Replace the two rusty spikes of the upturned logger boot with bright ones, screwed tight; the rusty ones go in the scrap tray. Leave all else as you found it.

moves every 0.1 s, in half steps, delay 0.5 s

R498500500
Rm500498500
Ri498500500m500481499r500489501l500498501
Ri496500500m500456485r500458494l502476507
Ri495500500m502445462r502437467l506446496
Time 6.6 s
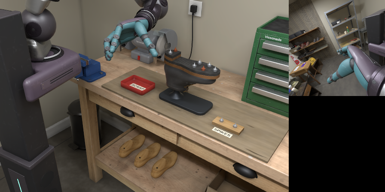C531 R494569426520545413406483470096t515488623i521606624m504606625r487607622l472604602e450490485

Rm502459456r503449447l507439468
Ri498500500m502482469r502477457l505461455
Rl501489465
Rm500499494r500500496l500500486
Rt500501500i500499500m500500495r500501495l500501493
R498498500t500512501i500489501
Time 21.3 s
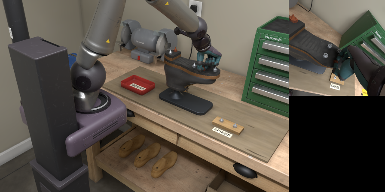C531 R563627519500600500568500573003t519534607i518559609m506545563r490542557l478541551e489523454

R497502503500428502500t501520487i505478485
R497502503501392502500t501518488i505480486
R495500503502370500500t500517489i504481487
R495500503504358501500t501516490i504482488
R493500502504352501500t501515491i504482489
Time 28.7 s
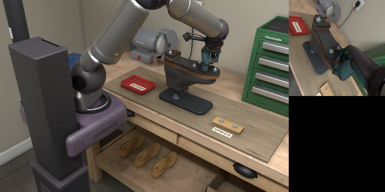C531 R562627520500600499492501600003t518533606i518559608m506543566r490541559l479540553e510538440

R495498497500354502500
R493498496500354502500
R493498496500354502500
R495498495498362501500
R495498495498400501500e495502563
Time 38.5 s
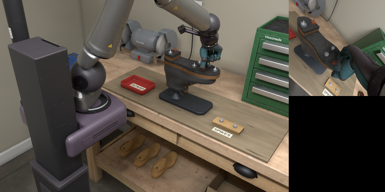C531 R562623519498600499556502583014t517526606i517568607m506543574r490540566l478539559e490523453

R498522500
R499520498
hold
hold
hold
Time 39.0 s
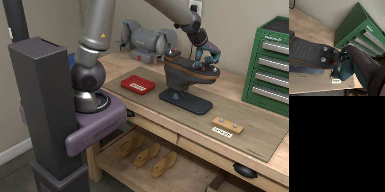C531 R562624519500600500586500551014t517526606i517568607m506543574r490540566l478539559e480520466

hold
Rt500505500i500495500
R499500498
hold
Ri500495500
hold
Rt500501500i500495500
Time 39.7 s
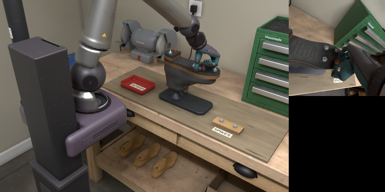C531 R562627519500600500586500550014t517526606i517568607m506543574r490540566l478539559e481520467

Rt500503500i500495500
R499500498500496500500i500500499
R498500500500478500500t500499500i500499499
R498500500500458500500t501502498i501496497m500500499r500500499l501500499e540510446
R500500500502440500500t501505497i501492496m500500497r500500497l501500497e553516426
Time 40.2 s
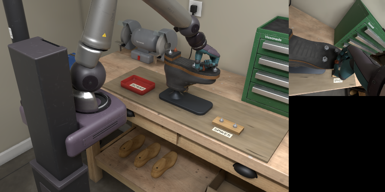C531 R562627519500600500586500550006t517532606i518561608m506543574r490540566l478539559e481520467

R500500500502428500500t501507497i502491496
R500498502502406500500m500500497r500500497l501500497
R500498502502384500500i502491496m500500497r500500497l501501498
R499496504504366501500m500500497l501501498
R497496503504356501500t501507497m500500497r500500497l500500498
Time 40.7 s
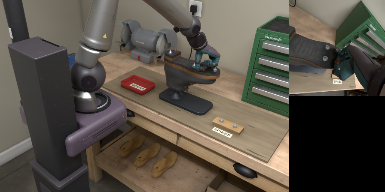C531 R562627519499600499577501564003t518533606i518559607m507543572r490540565l479539558e485521461

R497498503504354501500
R495498503504354501500m500500497r500501497l500500498
R496498501502354500500
R494498501502354500500
R494498501500354500500m500501498r500501498l500501499
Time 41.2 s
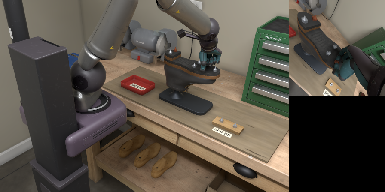C531 R562627520499600499522502598003t518533606i519559608m507543568r490540561l479540555e504533443

R494498499500356500500
R494500499500356500500
R495498497500356502500m500501499r499501499l500501499
R495498497498356501500
R495498497498362501500
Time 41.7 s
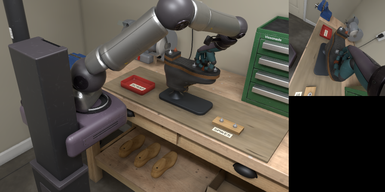C531 R562627521500600500430500572003t518533607i519559608m507543565r490541558l479540552e525552446

R495498497498398501500
R497498497
hold
R499498498500492500500
hold
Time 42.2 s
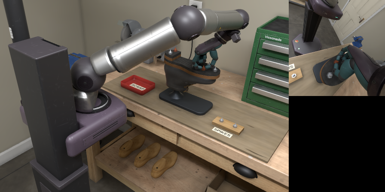C531 R561627521500600501402500483004t518533606i519559608m507545563r490542556l478542551e532562465

hold
hold
R499496498t500506497i500494497r500501500e494492507
R499492498500504500500t500502499i500498499r500501500
R499480498500520500500t500499500i500501500r500499500
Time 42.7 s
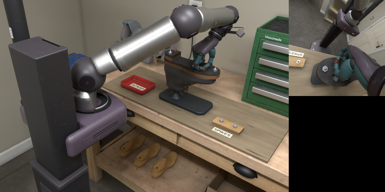C531 R561627521499600500414499450004t518533606i519559608m507545563r490542556l478542551e532562469

R500470500500542500500t501496500i501503500r500499500
R500474498500576498500t500494500i500506500
R502484500500604498500t500494501i499508500m500499505r500499504l500499504
R502492500500624500500t500497500m500499506l500499503
R502496500500632500500t500499500m500500506r500499507l501498506
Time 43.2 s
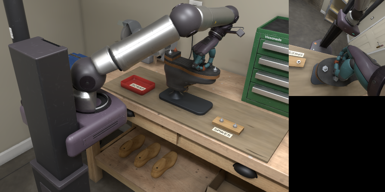C531 R561626521499600500413499452004t517533606i518559608m507545563r490543556l478542551e531560469

R500496498502636500500m500500506l500500503
R500496498502638500500m500500505r500500504l500500503
R500496498502638500500m500499504r500500502l500500502
R501498496502638500500r500500502
R501498496502638500500
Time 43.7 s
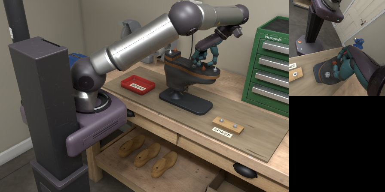C531 R562623521500600499403501523015t518527607i518568608m507544569r490540562l478540556e529556459

R499498496500638500500l501500501
R499500496500638500500
R498500493500638498500
R498500493500638498500l500499501
R496500491499636498500
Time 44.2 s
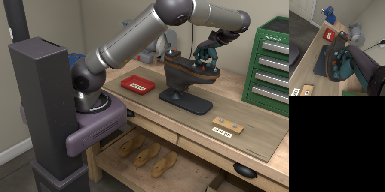C531 R562622521500600500460500592014t518526607i518568608m507543574r490540566l478540558e516542445

R498498493499620498500
R497496495501600496500
R499494498501584496500
R497498497501568496500e443484567
R499508498500546498500
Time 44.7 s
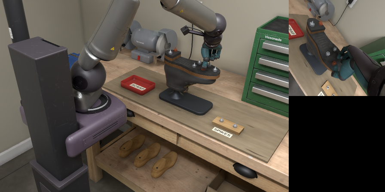C531 R562623520498600499542502591014t518526607i518568608m507543574r490540566l479539560e493525450

R499518498
R499522498
R499520498
hold
hold
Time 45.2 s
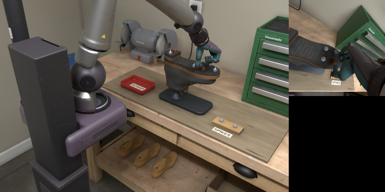C531 R562623519499600500584500554014t518526607i518568608m507543574r490540566l478539560e479520465

hold
hold
R500500500t500505500i500495500
hold
R498502500i500494500
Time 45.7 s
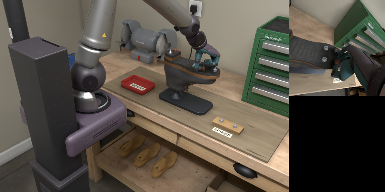C531 R562626519499600500586501550014t518526607i518568608m507543574r490540566l478539560e481520467

R499500498i501494500
Rt500501500i501494500
Rt500502500i501494500
Rt500501500i500499499
R499500498500496500500t500502498i500496497l500500499
R499500498500478500500t500505497i501493496m500500497r500500497l501500497
R499500498500456500500t501507496i502491495e537508449
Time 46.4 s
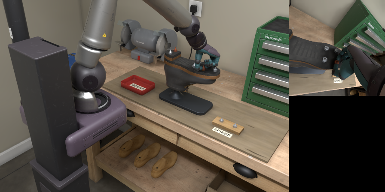C531 R562627520499600500586501550005t518531607i518560608m507543574r490540566l478539560e481520467

R498500500500438500500m500500497r500500497l501501497
R500500500502424500500t500508496i502490495m500500497r500500497l501501497
R500500502502402500500m500500497
R500498502504382501500m500500497r500500497l500500498e604562393
R499498504504366501500m500500497r500501497l500500498
R497498503504360499500
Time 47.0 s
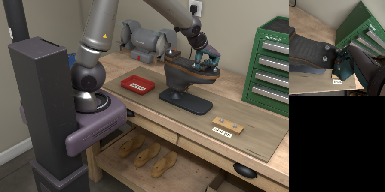C531 R562627519499600499579501561003t518533606i519559608m507543571r490540563l479539557e485521461

R497498503504358499500m500500497r500501497l500501498
R496498501504358501500
R496498501502358500500
R496498501500358502500m500501498r500501499l500501499
R496500501500358500500
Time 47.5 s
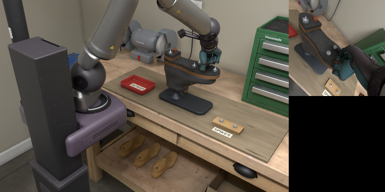C531 R562627520499600499520502598003t518533606i519559608m507543567r490541559l479540553e504532444

R494500501500358502500
R494498499500358502500
R494498499498358501500
R495498497498358500500
R495498497498370500500
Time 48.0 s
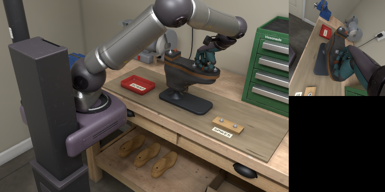C531 R562627521500600500425500567004t518533606i519559609m507544563r490542556l478541551e524550447

R497498497498408501500
hold
hold
R498498500498494500500
hold
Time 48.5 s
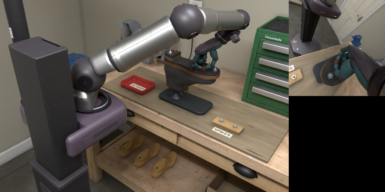C531 R561627521500600501401500487004t518533606i519559609m507544563r490542556l478541551e531560464

hold
R499496498t501505497i501493496
R499492498t500501499i500498499
R499480498500510500500t500498500i500501500
R500470500500524500500t500496500i500504500
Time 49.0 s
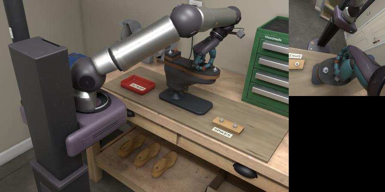C531 R561627521499600500410499457004t518533606i519559609m507544563r490542556l478541551e531561468

R500472500500562498500t500493501i500508500m500500501r500500501l500500501
R500484500500598498500i499508500m500499506r500499502e497486444
R500492498500626500500t500497500i499505499r500498506l501498505
R502494499502638500500i499502499m500500506r500499504l500499503
R502494499502644500500i499500499m500500506r500499503l501497504
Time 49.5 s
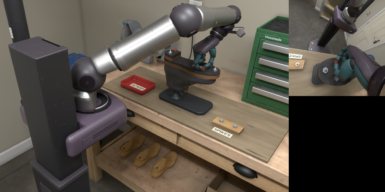C531 R561624521500600500408500461006t518531606i519560609m507544563r490542556l478541551e531560468

R502496499502646500500t499500500r500500502l501498503
R500496498502648500500l501499503
R499500496502646500500m500500502r500500502
R499510496502638500500r500500502
R499520496502624500500l500500501
